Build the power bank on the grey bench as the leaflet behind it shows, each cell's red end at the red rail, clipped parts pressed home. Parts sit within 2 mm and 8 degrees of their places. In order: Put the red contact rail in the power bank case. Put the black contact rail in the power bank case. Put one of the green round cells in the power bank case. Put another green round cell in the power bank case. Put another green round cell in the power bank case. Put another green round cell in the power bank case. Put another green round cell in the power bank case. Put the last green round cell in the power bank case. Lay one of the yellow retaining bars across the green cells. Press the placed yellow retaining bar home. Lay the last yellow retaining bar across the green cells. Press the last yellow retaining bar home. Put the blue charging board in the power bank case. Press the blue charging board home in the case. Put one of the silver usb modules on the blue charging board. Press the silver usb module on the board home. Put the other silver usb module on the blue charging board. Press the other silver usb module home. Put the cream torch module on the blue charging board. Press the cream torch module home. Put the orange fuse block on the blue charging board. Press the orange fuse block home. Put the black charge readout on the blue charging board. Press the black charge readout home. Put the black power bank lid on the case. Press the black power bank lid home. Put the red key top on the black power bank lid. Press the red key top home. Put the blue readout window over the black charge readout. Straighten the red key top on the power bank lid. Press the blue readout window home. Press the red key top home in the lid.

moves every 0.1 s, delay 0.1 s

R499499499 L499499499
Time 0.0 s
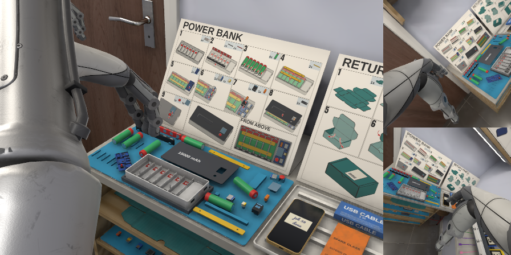C532 R471571360500600500583500556104t509490633i525612635m507613635r489613631e475550268 L421580475500600500417500444104t509510633i525388635m506387635r489387631e326570490

Li499500500m500502500
Li497500500m499521498r499511501
Li494500500m498547484r499545493
Li493500500m500559458r500564468
Lm501543454r501555444
Li497500500m502518466r502526449
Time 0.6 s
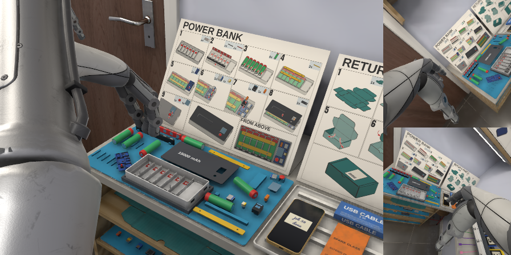C532 R471571360500600500583500556104t509490633i525612635m507613635r489613631e475550268 L421580475500600500417500444078t509510633i518387634m505444607r487444613e326570490

Lm501504486
Lm500501493
Lm500500495r500499497
Ri499500500m500498500
Ri497500500m499479498r500489501
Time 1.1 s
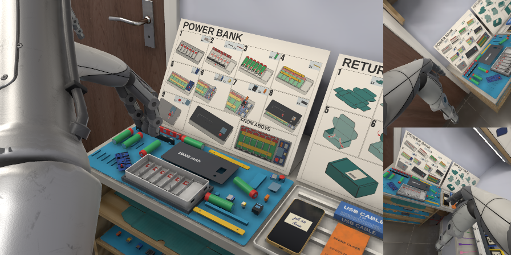C532 R471571360500600500583500556104t509490633i525612635m507613635r489613631e475550268 L421580475500600500417500444073t509510633i516388634m506453581r489457572e326570490

Ri494500500m498453484r499455493
Ri493500499m500441458r499437468
Rm501457454r500446443
Rm502482466r501474449
Rm501496486r501494475
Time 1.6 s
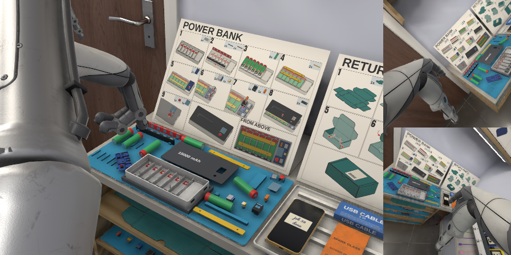C532 R471571360500600500583500556074t509490633i517612634m506549592r488544588e475550268 L421580475500600500417500444074t509510633i516388634m507453580r489456571e326570490

Rm500499493r501499493
Rm500500495r501500497
hold
R497501500500500501500r500501498
R493503501501500504500
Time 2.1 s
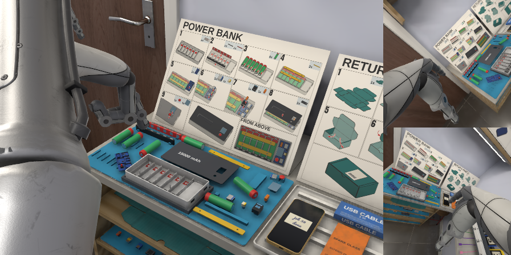C532 R471571360500600500583500556074t509490633i517612634m507547580r490543572e475550268 L421580475500600500417500444074t509510633i516388634m507453580r489456571e326570490

R488507503503500508500
R482511504504500513500e500508499
R475513504504501518500e501511498
R469513505505502522500e501514498
R463513506506503527500e500516496
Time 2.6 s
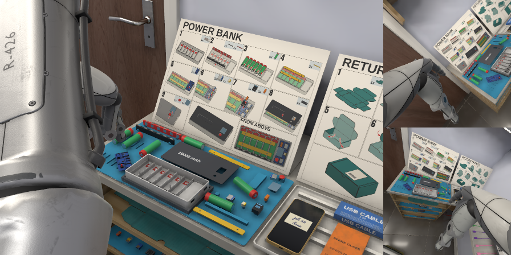C532 R461576362477597506581516556074t509490633i517612634m507547580r489544571e475553267 L421580475500600500417500444074t509510633i516388634m507453580r489456571e326570490

R459510506506504533500e500522496
R455504506506507539500e500525496
R454497506504510544500e498525494
R457488506502512548500e498528494
R463478507500515552500e496529492
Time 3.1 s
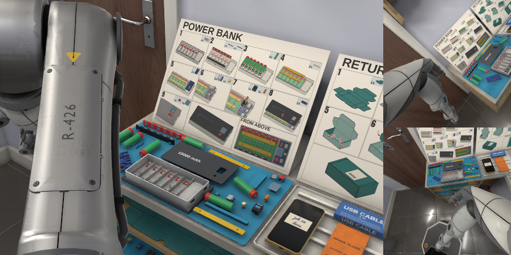C532 R436577367423561520562561550074t509490633i517612634m507547580r489544571e475564265 L421580475500600500417500444074t509510633i516388634m507453580r489456571e326570490

R473471508497517557500e494534491
R487464509493519562500e492534490
R502459512491519564500e492531491
R517450521492521564500e494523495
R534449529491523564500e495518496
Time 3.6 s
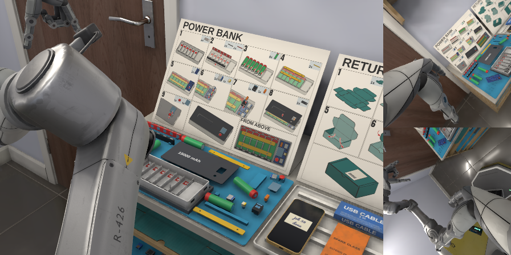C532 R427558372414479546494595532074t509490633i517612634m507547580r489544571e472578260 L421580475500600500417500444074t509510633i516388634m507453580r489456571e326571490

R550458532488524565500e496512497
R564474533485524565500e498507500
R573494533481524565500e499507500
R575512530477522565500e500504501
R570518526476521563500e503494504
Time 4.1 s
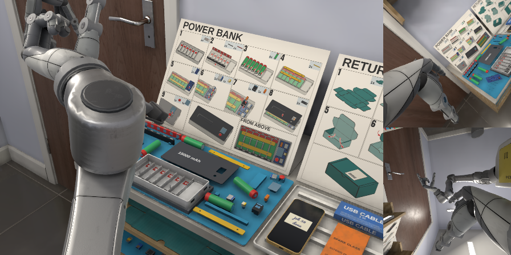C532 R463539393511445583413535535074t509490633i517612634m507547580r489544571e471582259 L421580475500600500417500444074t509510633i516388634m507453580r489456571e326571490

R561520521476520561500
R549527514475519559500
R536535507475518557500e506479508
R523540500475518554500e505482507
R510543493475517551500e505480509
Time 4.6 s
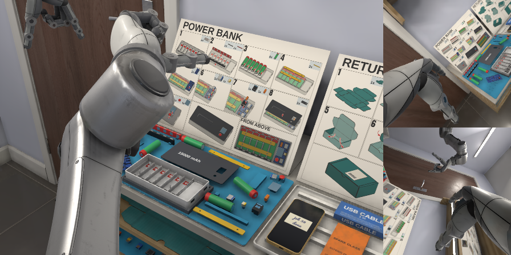C532 R493558402557529577432464564074t509490633i517612634m507547580r489544571e474573263 L421580475500600500417500444074t509510633i516388634m507453580r489456571e326570490

R502545488475517546500e504484507
R499552485475515537500e504495510
R496558483475512529500e503507510
R493556481476508523500e503510511
R489548481478506520500e503510511
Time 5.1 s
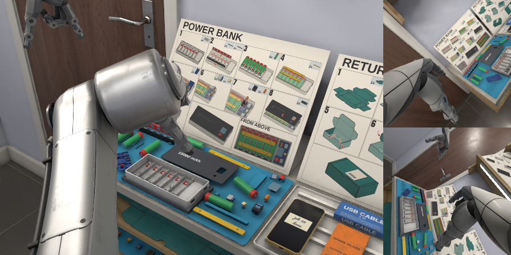C532 R493589393529589535481469593074t509490633i517612634m507547580r489544571e475570266 L421580475500600500417500444074t509510633i516388634m507453580r489456571e326570490

R486539481481505517500e502510509
R485530483484503514500e502508510
R486523486487502511500e502505509
R489517488489501509500e502504508
R493510492493501506500e501504505
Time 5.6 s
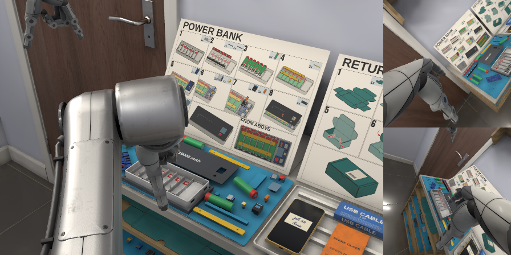C532 R485608383504600505492495600074t509490633i517612634m507547580r489544571e476574270 L421580475500600500417500444074t509510633i516388634m507453580r489456571e326570490

R496504496496500503500
hold
R498499499
hold
hold
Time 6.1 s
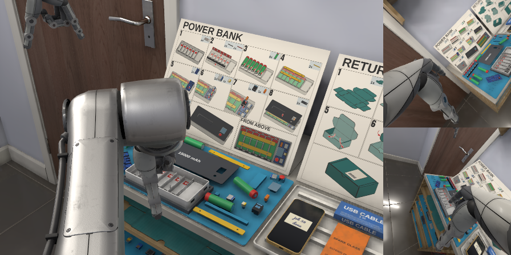C532 R483610381500600500492500600074t509490633i517612634m507547580r489544571e476575271 L421580475500600500417500444074t509510633i516388634m507453580r489456571e326570490

hold
hold
hold
R499498499
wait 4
B502496503
B507488509
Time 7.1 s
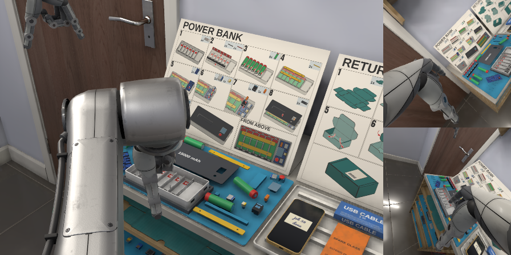C532 R483610381500600500492500600074t509490633i517612634m507547580r489544571e476575271 L421580475500600500417500444074t509510633i516388634m507453580r489456571e326570490

B514477518
B521467526
B526458532
B530452537
B533448540
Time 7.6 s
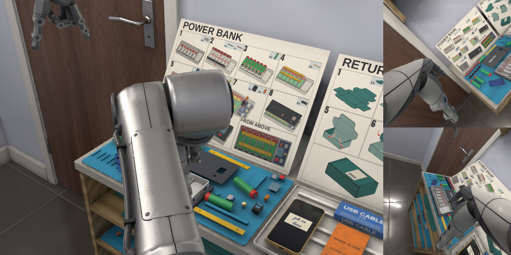C532 R497610387500600500484500599074t509490633i517612634m507547580r489544571e495575275 L426580475500600500423500437074t509510633i516388634m507453580r489456571e329571483

B534446542
B534447542
B532450539
B528455535
B524462530
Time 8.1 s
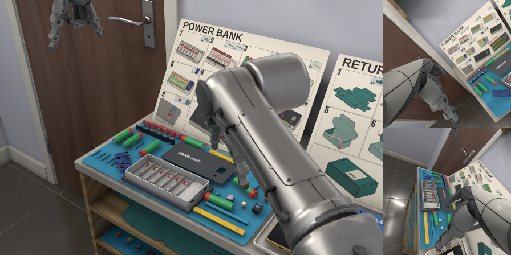C532 R518610399500600500469500595074t509490633i517612634m507547580r489544571e533575289 L435580475500600500433500426074t509510633i516388634m507453580r489456571e337570468

B518471523
B511481515
hold
hold
hold
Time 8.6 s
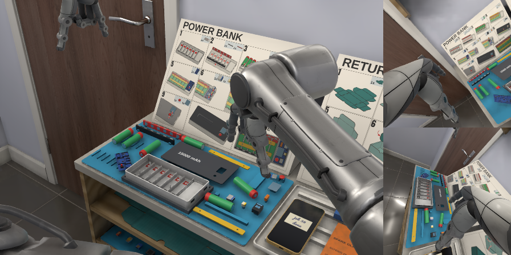C532 R525610405500600500463500593074t509490633i517612634m507547580r489544571e551575297 L438580476500600500438500422074t509510633i516388634m507453580r489456571e341570462

hold
hold
hold
hold
hold
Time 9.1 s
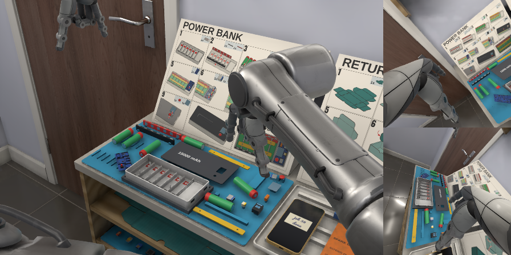C532 R525610405500600500463500593074t509490633i517612634m507547580r489544571e550575297 L437580476500600500438500422074t509510633i516388634m507453580r489456571e342570462

hold
hold
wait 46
R500500500t501505501i500491502 L503499500t501495501i500507501
R500501501500499500500t501509501i499487502 L507499500t501491501i500511501
R500502501t502511500i500486501 L511499500501499500500t502489501i500513501
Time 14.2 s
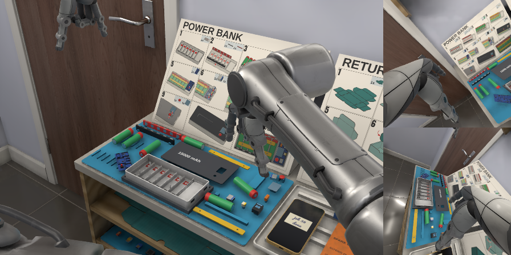C532 R525610405500600500463500593072t509491633i517611634m507547580r489544571e550575297 L438580476500600500438500422072t509509633i516390635m507453580r489456571e342570462

R500503501500498500500t502511500i500488498 L514499501t502490500i500511500
R500503501t502510499i500490495 L516500502500499499500t502491500i500510500
R500503502500498500500t502510496i500490492 L519501502501499499500t502491500i500510500
R500504502500498500500t503510492i500491490 L522503502501499499500t502490500i500511500
R500504502500498500500t502510490i500490493 L525505502501498499500t502490500i500511500
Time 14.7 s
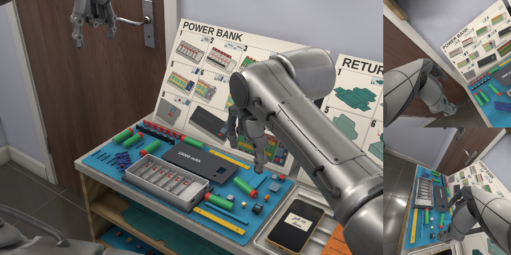C532 R525612406500600500460500592043t512508633i516589631m507547580r489544571e550576299 L446580477500600500439501421046t511493634i516408635m507453580r489456571e351571464

R499505503501497500500t502509492i500490496 L526507503t502491500i500511500
R499505504501497500500t502510496i501490499 L525509503502498499500t502491500i500511500
R500506504500497500500i501490500 L524511503t501492500i500511500
R500506504500497500500t501506499i501490500 L523513503501499498500t501493500i500512500
R500506504500496499500t501504500i501495500 L522516503501499498500t501492500i500506500
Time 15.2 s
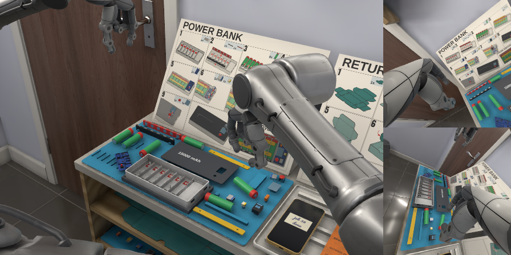C532 R525615408500600500456500590022t515522623i517575624m507547580r489544571e550578301 L458584479501600502441502419026t514480634i516424636m507453580r489456571e364574464

R500507504500496499500t501504500i501495500 L520518502502498499500t501490500i500506500
R500508505500496500500t501506500 L518520502t502489500
R500508505500496500500i500498500 L517522502501499499500t500493498i501512497m500500499r500500499
R500507505500496500500t501505500 L515524502t500501500i500501500m500500501r500501500
R499507505501497500500t501505500 L512524501501499499500t500500501m500500501
